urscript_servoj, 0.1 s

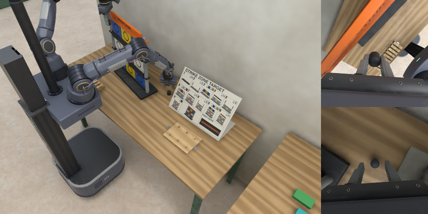R joints 19 64 -3 69 -5 29 -48, 613 -328 74, 25 14 -96, 50 -87 0, 50. L joints 16 42 65 79 -51 97 -12, 488 114 449, 0 -1 -100, -87 -50 1, 26. Torso joints 588. Base. Camera -329 -1174 1227, 48 48 -73, 70 -71 -1
servoj([0.3392, 1.1214, -0.0564, 1.2099, -0.0948, 0.4988, -0.8445]) # right
rq_move(140) # right
servoj([0.2751, 0.7315, 1.1295, 1.3727, -0.8847, 1.6918, -0.2148]) # left
rq_move(194) # left
set_torso([0.588])
set_base([0.000, 0.000, 0.0000])

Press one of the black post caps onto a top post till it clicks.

servoj([0.3381, 1.1185, -0.0569, 1.2114, -0.0949, 0.5005, -0.8436]) # right
servoj([0.2596, 0.7365, 1.1086, 1.1649, -0.9161, 1.8077, -0.3758]) # left
rq_move(227) # left
set_torso([0.587])
set_base([0.000, 0.000, -0.0001])
